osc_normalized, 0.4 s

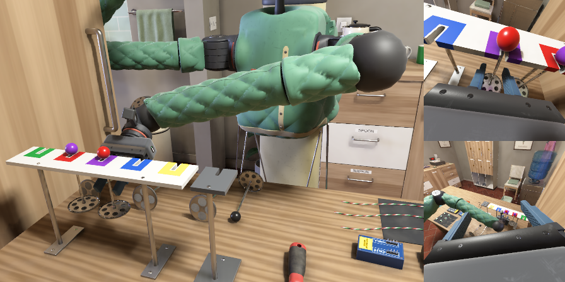R 538 -203 565, 80 54 -26, 59 -77 22, 110. L 898 -96 136, 89 12 -45, 14 -99 0, 36. Camera 1350 398 495, -81 -44 -39, -46 89 -5

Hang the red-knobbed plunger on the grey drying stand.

[0.000, -0.001, 0.000, 0.000, 0.000, 0.000, -1.00, 0.000, -0.002, 0.001, 0.000, 0.000, 0.000, 0.97]
